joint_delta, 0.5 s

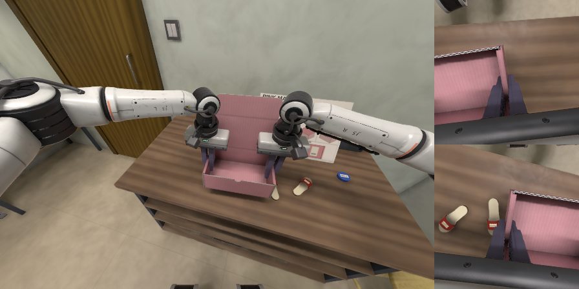R joints 79 41 -78 104 -98 97 -108, 453 -185 783, 0 -2 -100, 18 98 -2, 8. L joints 96 13 -103 81 -82 80 -125, 494 31 776, 0 0 -100, 19 98 0, 8. Torso joints 231. Base. Head 0 43. Camera 153 0 1206, 73 0 -68, 0 -100 0

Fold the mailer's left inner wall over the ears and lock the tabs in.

R501498498500498503501499 L501495499496501504500499 B500500561
